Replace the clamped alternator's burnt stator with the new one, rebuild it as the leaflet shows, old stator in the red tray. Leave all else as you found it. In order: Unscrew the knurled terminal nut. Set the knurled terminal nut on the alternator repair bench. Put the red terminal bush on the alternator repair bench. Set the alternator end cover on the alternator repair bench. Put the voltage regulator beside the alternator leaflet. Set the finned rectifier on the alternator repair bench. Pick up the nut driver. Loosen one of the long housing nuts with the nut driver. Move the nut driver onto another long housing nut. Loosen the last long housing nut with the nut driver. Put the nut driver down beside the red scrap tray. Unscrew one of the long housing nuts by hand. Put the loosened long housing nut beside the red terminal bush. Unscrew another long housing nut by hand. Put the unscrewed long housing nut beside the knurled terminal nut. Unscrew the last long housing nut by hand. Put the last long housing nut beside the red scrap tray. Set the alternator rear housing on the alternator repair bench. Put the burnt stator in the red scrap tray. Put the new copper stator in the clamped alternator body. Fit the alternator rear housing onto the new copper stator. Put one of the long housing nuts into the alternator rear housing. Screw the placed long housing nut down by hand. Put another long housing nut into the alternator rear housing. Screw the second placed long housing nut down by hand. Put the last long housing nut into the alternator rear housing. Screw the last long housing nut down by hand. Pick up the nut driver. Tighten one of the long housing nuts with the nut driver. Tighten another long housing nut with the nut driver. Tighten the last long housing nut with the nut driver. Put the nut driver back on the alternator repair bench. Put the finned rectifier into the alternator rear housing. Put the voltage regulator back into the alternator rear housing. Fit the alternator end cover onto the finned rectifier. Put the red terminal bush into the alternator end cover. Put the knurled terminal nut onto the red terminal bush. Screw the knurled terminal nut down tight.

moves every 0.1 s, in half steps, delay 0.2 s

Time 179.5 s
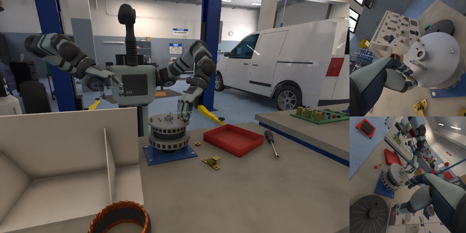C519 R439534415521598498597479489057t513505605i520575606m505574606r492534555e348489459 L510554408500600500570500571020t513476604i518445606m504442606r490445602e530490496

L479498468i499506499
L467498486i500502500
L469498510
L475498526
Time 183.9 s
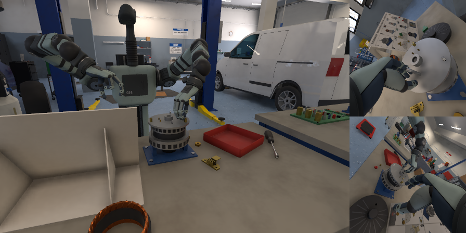C519 R439534416521598498597479489057t513505605i520575606m505574606r492534555e347489459 L506554412500600500570500571018t513476605i517445605m503446605r490441603e531488499

L539500472m500501500r500505498
L533502473r500501500
L510500467
L481500467i500506499
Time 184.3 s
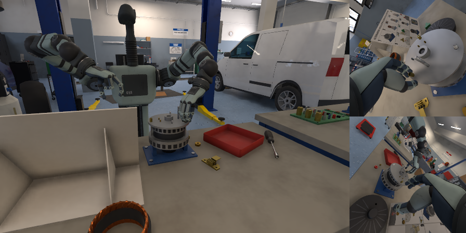C519 R439534415521598498597479489057t513505605i520575606m505574606r492534555e348489459 L512554406500600500570500571021t513476605i518441606m503444605r489446602e530491494

L467498486i500502500
L469498510
L474496524
L478498531
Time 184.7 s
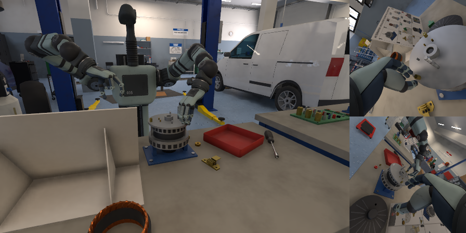C519 R439534415521598498597479489057t513505605i520575606m505574606r492534555e348489459 L510555401500600501570500572018t513476605i518446605m503445605r489445602e526494489

L482500551
L492498563t504496500e532482547
L512498538t501498500
L524498499
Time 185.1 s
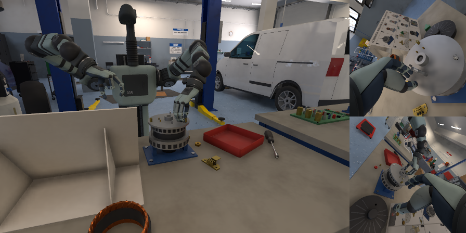C519 R439534415521598498597479489057t513505605i520575606m505574606r492534555e347489459 L505555408500600500570500572019t512477605i517446605m503445605r489445602e528490495

L534502475
L537502470
L537500472r500504498
L534500475r500501499
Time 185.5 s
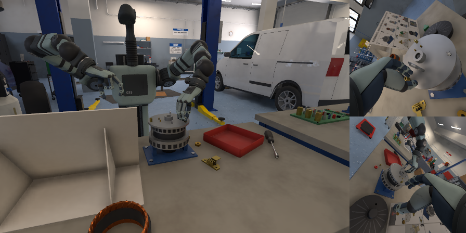C519 R439534415521598498597479489057t513505605i520575606m505574606r492534555e347489459 L508554409500600500570500571019t513476605i517446605m504443606r489444603e531490497

L510500469
L481500467r500499501
L468498484
L471498508
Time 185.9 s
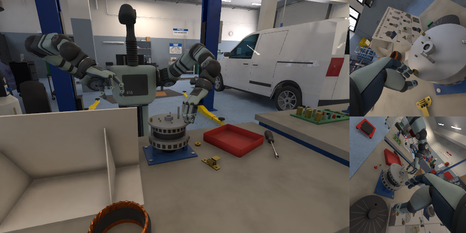C519 R440534415521598498597479489057t513505605i520575606m505574606r492534555e348489459 L512555403500600500570500572018t513476605i518445606m504445605r489446602e528494492

L485498515
L494498511t501500500
hold
Lt504499500
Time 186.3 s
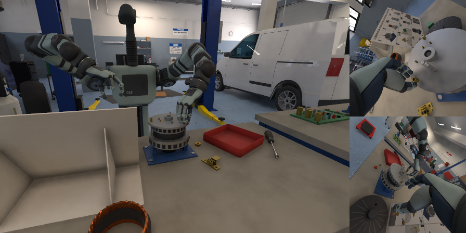C519 R439534415521598498597479489057t513505605i520575606m505574606r492534555e347489459 L508555403500600500570500572019t510477605i517446606m504445605r489445602e527493491

L496498503t504498499
L488498513t505498499
L481498526t505497499
L482498551
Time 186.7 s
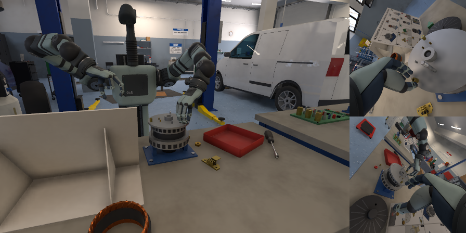C519 R439534415521598498597479489057t513505605i520575606m505574606r492534555e347489459 L508555403500600500570500572020t510478605i517446606m504445605r489445602e527493491

L492498563t504494499
L512500538t499499500
L526500499
L534502475r500502499
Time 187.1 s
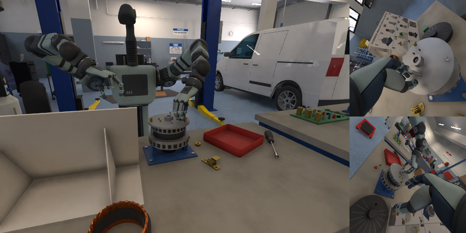C519 R439534416521598498597479489057t513505605i520575606m505574606r492534555e347489459 L505554413500600500570500572017t515475604i517446606m504445605r489444603e530488498

L538502468
L537500472r500505498
L534500475r500501500
L510500469
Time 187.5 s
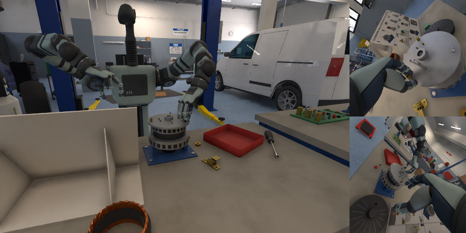C519 R439535415521598498597479489057t513505605i520575606m505574606r492534555e348489459 L509554408500600500570500571019t513475604i517446606m504441606r490444602e530491495

L481500467
L467498486
L469498510
L474496524
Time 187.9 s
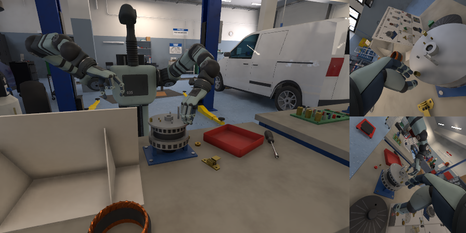C519 R440534415521598498597479489057t513505605i520575606m505574606r492534555e348489459 L511555401500600500570500572017t513475604i517446606m504445605r490445602e527494490

L476498532t501500500
L482498551
L492498563t503497500e532482547
L512498536t501499500
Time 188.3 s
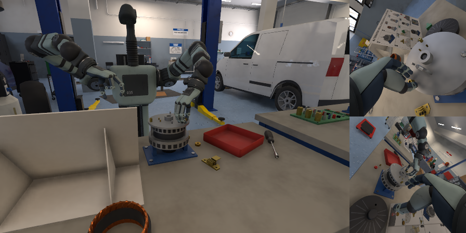C519 R440534415521598498597479489057t513505605i520575606m505574606r492534555e347489459 L506555406500600500570500572019t511478604i517446606m504445605r490445602e527491492

L526498499
L534502475
L533504473
L516502478r500503499
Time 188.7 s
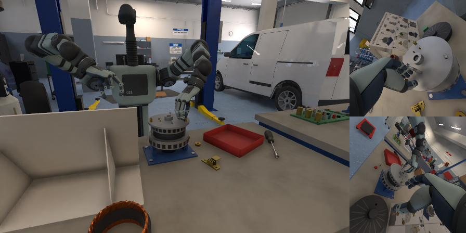C519 R439534416521598498597479489057t513505605i520575606m505574606r492534555e347489459 L508554411500600500570500571018t513476604i517446606m504445605r489441603e531489498

L497500484500492500500m500504499
L492498491500454500500
L493498497500414500500
L496496503500394500500r500499500
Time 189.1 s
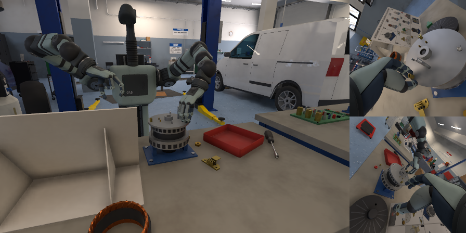C519 R439534415521598498597479489057t513505605i520575606m505574606r492534555e347489459 L510555406500600500568500573018t513476604i518445606m504445605r489445602e529491494

L498496502498398500500
L500498500498434500500
L500500500
hold
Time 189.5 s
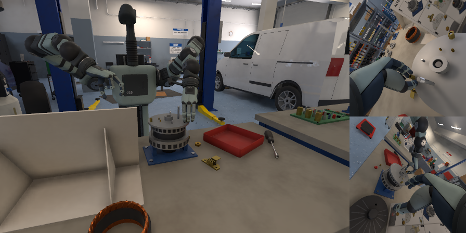C519 R439534416521598498597479489057t513505605i520575606m505574606r492534555e347489459 L509554406500600500508500600018t513476604i517446606m504446605r489445602e526485497

L501500504500500500500t500499500i500503500m500502500r500501500
L501498504t500496500i500506500m500505500r500505500
Li500506500
Lt500496500i500506500m500505500r500505500
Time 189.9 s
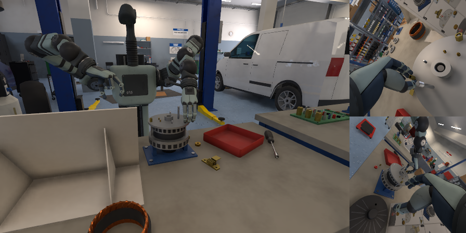C519 R439534415521598498597479489057t513505605i520575606m505574606r492534555e348489459 L509555406500600500496500600017t513476604i517446606m504446605r489445602e524484497

Lt500496500m500505500r500505500
Lt500496500i500501499m500505500r500505500
Lt500501500m500505500r500505500
Lt500498500i500505499m500500499r500506500
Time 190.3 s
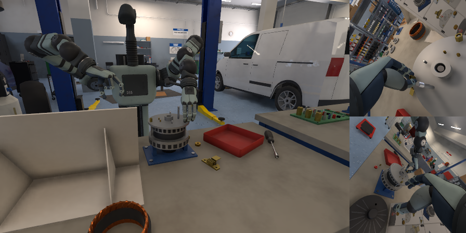C519 R439534415521598498597479489057t513505605i520575606m505574606r492534555e347489459 L509554406500600500497500600006t513471605i518452606m504453605r489452602e524484497

Lt500493498i500508498m500501499r500506500
Lt501487496i499511497m500502499
L501498504500506500500t502486495i499511496m500503499
L501498504500538500500t502486495i499512496
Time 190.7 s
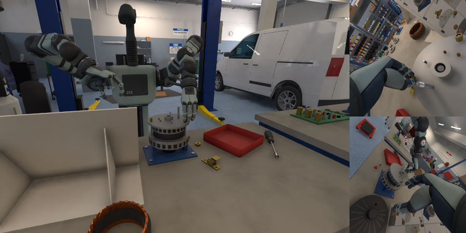C519 R439534415521598498597479489057t513505605i520575606m505574606r492534555e347489459 L509555406500600500497500600004t513471605i518452606m504455605r489458602e524484496

L500500502500572500500r500501500
L500500502500590500500t503487496m500502499
L501500504500594500500i498513495
L501500504500594498500
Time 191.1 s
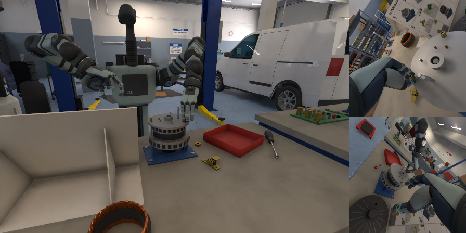C519 R439534415521598498597479489057t513505605i520575606m505574606r492534555e347489459 L509555406500600500522500597001t511468604i519453606m504457604r489460602e527486497

L501500504500594498500
L501500504500594500500t505488496i499513495
L501500504500580500500
L501500504500512500500
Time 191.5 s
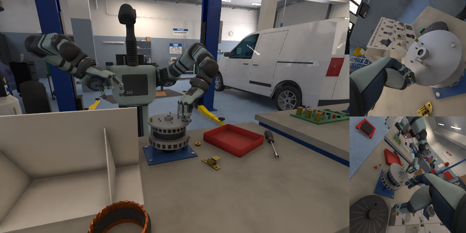C519 R439534415521598498597479489057t513505605i520575606m505574606r492534555e347489459 L509554406500600500584500554000t511468604i518452607m503458604r489461602e527493491

L501500504500438500500
L499498506500398502500e533452561
L499498504500390502500t507488495
L500498502500392500500
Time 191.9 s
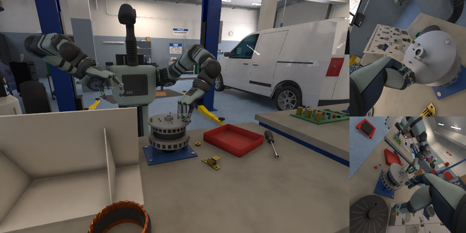C519 R439534415521598498597479489057t513505605i520575606m505574606r492534555e347489459 L509555406500600500580500559000t510468604i519453606m503458604r489461602e526495489

L500500500500392500500t505489496m501505498
L502500500500392500500t505493498i498508497m501505498
L504500499500392500500t504491497
L506500501500392500500i499503499m500508496
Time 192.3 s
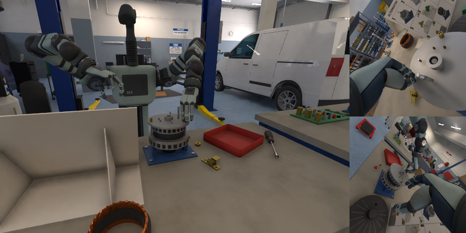C519 R439534416521598498597479489057t513505605i520575606m505574606r492534555e348489459 L508555406500600500515500599000t515468604i518458605m503453606r489461602e528487497

L509500504500398500500t499490496m500509495e420498449
L507500507500434500500t498489496i500504498m500506497
L506500507500474500500t497490496i500506497
Li500504498
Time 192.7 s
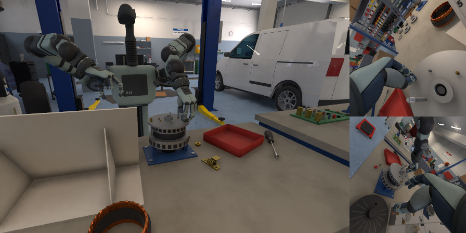C519 R439535415521598498597479489057t513505605i520575606m505574606r492534555e348489459 L508554405500600500446500584000t517465603i517460604m503454605r489461602e514483491

Li499504498m501506498
L507500505502496500500
L503498504502484500500
L500498500502470500500
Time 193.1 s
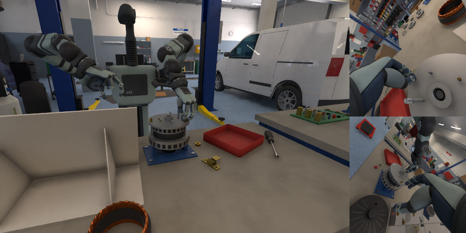C519 R439534415521598498597479489057t513505605i520575606m505574606r492534555e348489459 L508554405500600499441500581000t517465603i518460604m503453606r489461602e511483489

L498494500500464500500r500501500
L500490502500462502500
L501486504500462502500t498491497i500502499
L501482504500464500500t499490496i500503499
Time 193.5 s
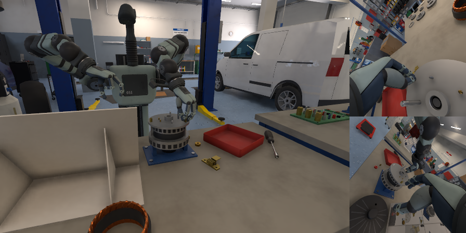C519 R439534415521598498597479489057t513505605i520575606m505574606r492534555e348489459 L508554405500600500426500567000t516465603i517461603m503452607r489461602e504484485

L499472504500478500500t499489496m501508496e455504489
L499468504500492500500t499492497e469496500
L498478502t498492497
hold
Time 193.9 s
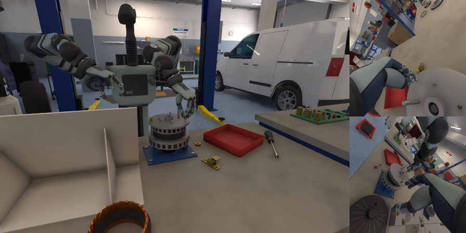C519 R439534415521598498597479489057t513505605i520575606m505574606r492534555e348489459 L508551405500600500414500550000t516465603i518460604m503452607r489462602e495486482

L502500502
L503500504t499491496
L503498505500502500500t499490496
L512496510500508500500
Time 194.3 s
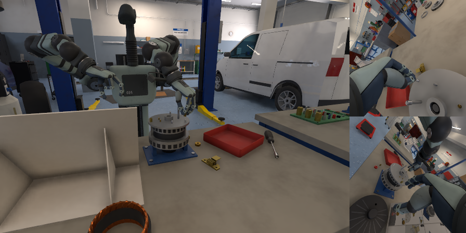C519 R439534415521598498597479489057t513505605i520575606m505574606r492534555e348489459 L508548405500600500413500550000t515465603i518460604m503452607r489462602e493486482

L523492514500518500500i499505498
L537492519500528500500m501508496
L541494522498534500500
L539508521498536500500
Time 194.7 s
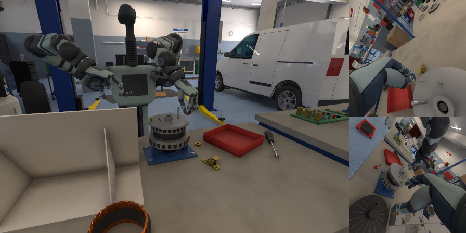C519 R439534415521598498597479489057t513505605i520575606m505574606r492534555e348489459 L511547406500600501418500557000t516464603i518460604m503452607r489462602e497483484

L532522516500538500500
L525534513500540500500t498493497i500504498
L523540512500540500500
L521544512500538500500
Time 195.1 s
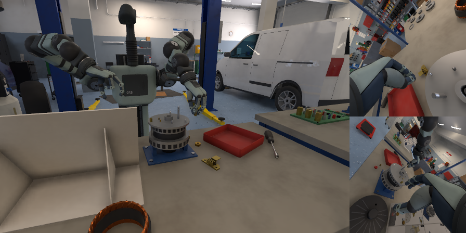C519 R439534416521598498597479489057t513505605i520575606m505574606r492534555e347489459 L518549409500600500434500575000t516464603i517460604m503452607r489462602e512480493

L521548512500538500500t498491497
L518550510500538500500
L518552510500538500500t499491497
L516554509500540500500t499490496
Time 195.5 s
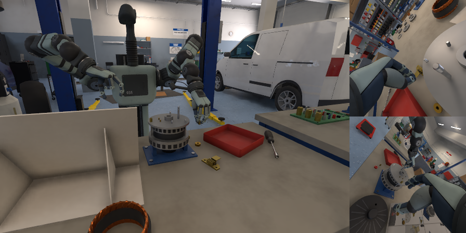C519 R439534415521598498597479489057t513505605i520575606m505574606r492534555e348489459 L523560411501600500461500592000t515465603i518461604m503453607r489462602e523483498

L516554509498540500500
L514554509498538500500
L514554509500538500500
L516556509500538500500
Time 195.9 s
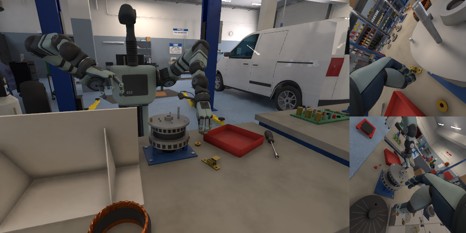C519 R439534415521598498597479489057t513505605i520575606m505574606r492534555e347489459 L526571413500600500489500599000t516465603i518460604m503453607r489462602e533489500

L514556509500538500500
L511556506500528500500
L507554505500516500500
L503544504500508500500
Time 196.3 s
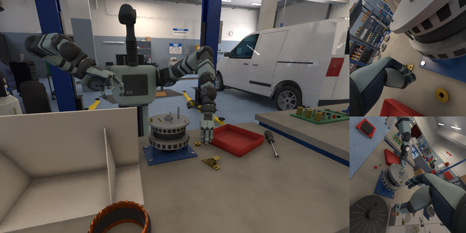C519 R439534415521598498597479489057t513505605i520575606m505574606r492534555e347489459 L529583414500600500516500599000t516464603i518460604m503453607r489462602e539497500

L498530502t499493497m501506497
L498514502t499498499i500501499m500502499
Lt499500500i500499500m500499500
Lt499500500r500499500
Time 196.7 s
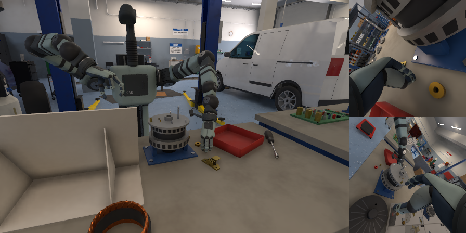C519 R439534415521598498597479489057t513505605i520575606m505574606r492534555e347489459 L530591415500600500521500598000t516465603i518460604m503453606r489462602e540502497

Lt499501500i500498501m500499500r500498500
Li500498500m500499500
Lt499503500i500496500m500496500r500496500
Lt498509500i501489501m500491500r500492500
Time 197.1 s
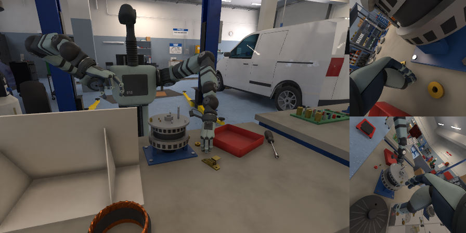C519 R439534415521598498597479489057t513505605i520575606m505574606r492534555e348489459 L530592415500600500521500598000t516466603i518459604m503452606r489461602e540503497

Lt497514500i500487501m500489499r500487500
Lt497509501m501490499r500490500
Lt498503501r500491500
Lm500501500
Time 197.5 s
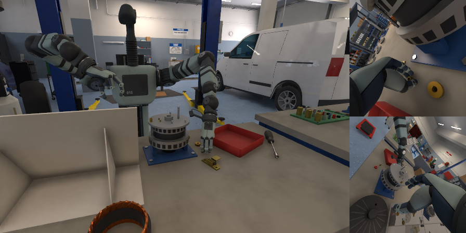C519 R439534415521598498597479489057t513505605i520575606m505574606r492534555e348489459 L530592415500600500521500598019t514477604i518448605m503443605r489450602e540503497

Li500499500m500504500
hold
Lm500502500
hold
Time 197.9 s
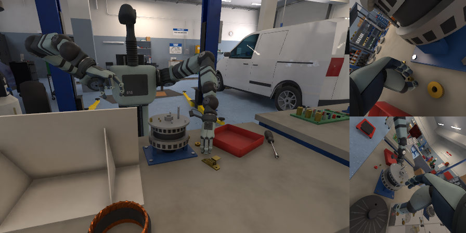C519 R439534415521598498597479489057t513505605i520575606m505574606r492534555e348489459 L530592415500600500521499598022t513478605i518445605m504442605r489444602e540503497

hold
hold
Lt499499500
L498500500
hold
L498500500
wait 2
R490498490501508504500 L498476502t501499499e504496507
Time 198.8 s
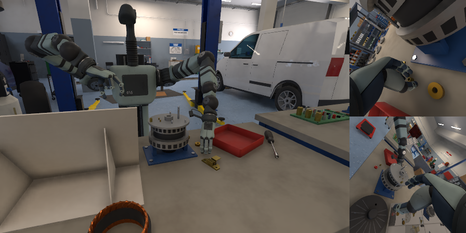C519 R439534415521598498597479489057t513505605i520575606m505574606r492534555e348489459 L529592415500600500521500598021t512478605i518444605m504443605r489444602e540503497

R477498478502516510500 L496446503t501498499m500501500r500501500
R466498466503524514500 L490416502498498500500t501497499m500500501
R459498457503530516500 L482398502500496500500t501493499i499503500m500501500
R455498452504532518500 L473390499500494500500t500502500i500499500m500499500
